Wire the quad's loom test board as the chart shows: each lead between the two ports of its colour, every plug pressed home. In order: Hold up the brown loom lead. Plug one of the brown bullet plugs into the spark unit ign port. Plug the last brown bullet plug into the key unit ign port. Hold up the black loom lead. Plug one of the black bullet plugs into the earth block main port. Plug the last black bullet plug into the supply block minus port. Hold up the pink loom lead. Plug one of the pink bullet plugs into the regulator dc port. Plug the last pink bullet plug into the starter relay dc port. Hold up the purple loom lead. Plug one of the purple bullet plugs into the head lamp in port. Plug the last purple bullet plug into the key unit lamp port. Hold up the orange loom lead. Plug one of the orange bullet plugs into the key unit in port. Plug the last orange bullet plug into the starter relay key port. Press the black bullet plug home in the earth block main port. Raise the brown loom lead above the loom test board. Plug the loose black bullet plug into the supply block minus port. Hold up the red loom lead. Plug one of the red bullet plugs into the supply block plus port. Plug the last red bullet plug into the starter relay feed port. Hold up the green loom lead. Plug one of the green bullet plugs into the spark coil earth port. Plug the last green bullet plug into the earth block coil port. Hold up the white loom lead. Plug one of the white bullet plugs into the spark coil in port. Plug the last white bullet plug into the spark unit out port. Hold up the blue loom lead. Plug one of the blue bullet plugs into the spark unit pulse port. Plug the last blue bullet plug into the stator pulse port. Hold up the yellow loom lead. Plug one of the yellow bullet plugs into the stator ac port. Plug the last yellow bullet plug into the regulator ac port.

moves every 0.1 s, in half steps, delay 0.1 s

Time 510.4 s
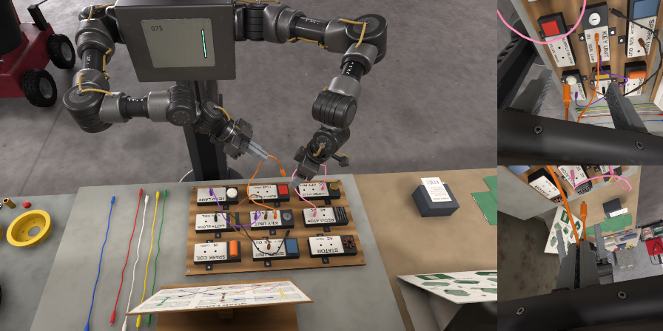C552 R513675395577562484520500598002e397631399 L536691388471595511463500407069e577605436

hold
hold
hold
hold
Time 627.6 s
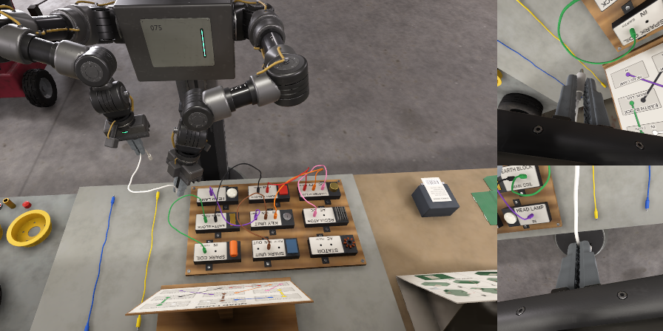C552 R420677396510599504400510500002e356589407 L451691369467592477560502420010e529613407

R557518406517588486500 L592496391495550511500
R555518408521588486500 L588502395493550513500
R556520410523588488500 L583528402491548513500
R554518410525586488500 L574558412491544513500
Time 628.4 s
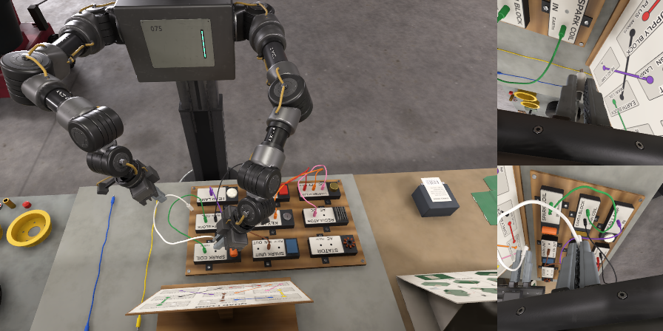C552 R440685361534593512461502592002e375609399 L476716340447585493514501401010e526633406

R512500483506518497500 L479612536
L474590547e509548511
L474562543
R500500502500500500500 L481542534
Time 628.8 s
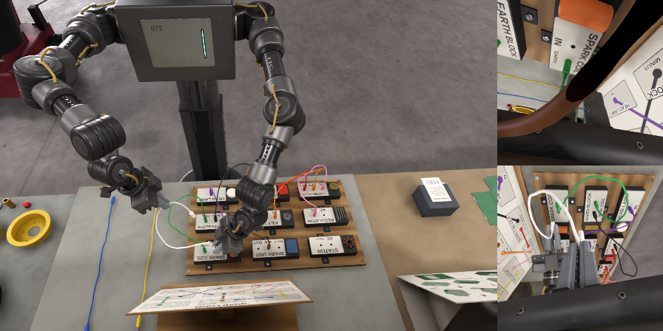C552 R442685359536593512468500595002e378610399 L471735348448585493515500401010e525645408

L490522519
L497508506
hold
hold
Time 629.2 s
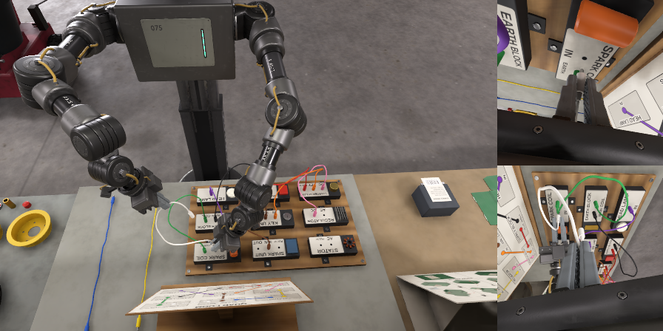C552 R442685359536593512468500595002e378610399 L470738350448585492515500401010e526646408

hold
hold
hold
hold
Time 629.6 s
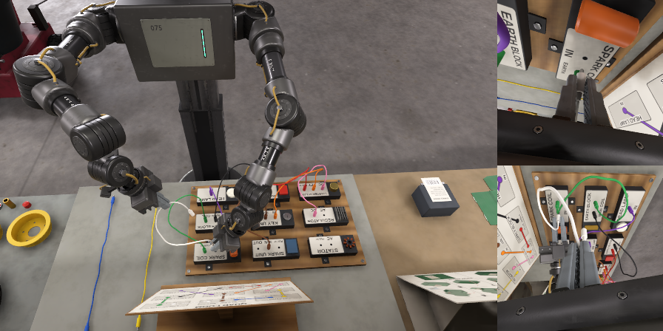C552 R442685359536593512468500595002e378610399 L470738350448585493515500401010e526646408

hold
hold
hold
hold
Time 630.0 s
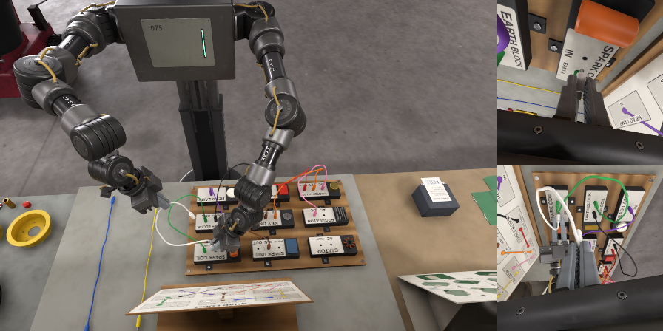C552 R442685359536593512468500595002e378610399 L470738350448585493515500401010e526646408

hold
hold
hold
hold
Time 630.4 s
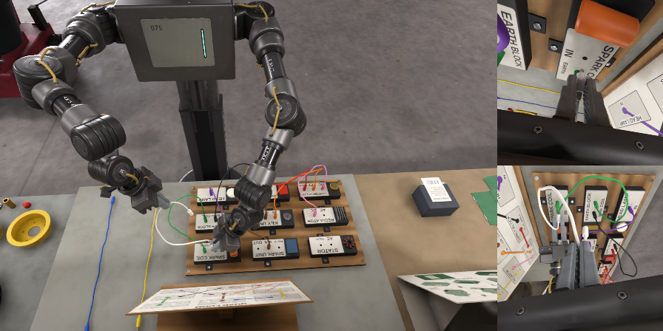C552 R442685359536593512468500595002e378610399 L470738350448585493515500401010e526646408

hold
hold
hold
hold
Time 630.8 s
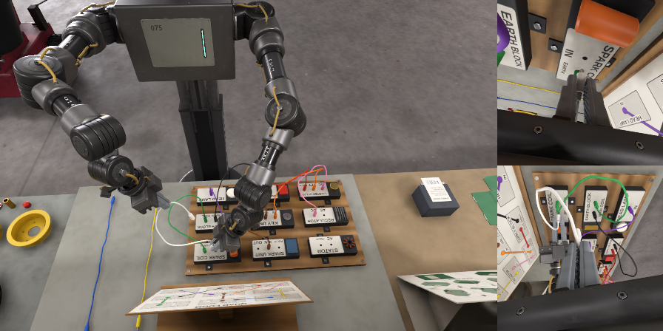C552 R442685359536593512468500595002e378610399 L470738350448585493515500401010e526646408

hold
hold
hold
hold
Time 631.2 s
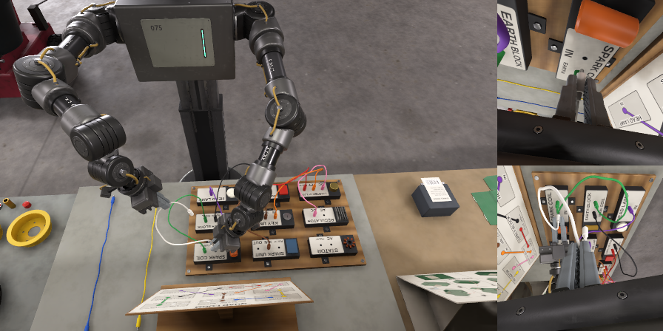C552 R442685359536593512468500595002e378610399 L470738350448585493515500401010e526646408

L502508500499500494500
L504514500499500490500
L502520500499500492500
L502522500501500494500
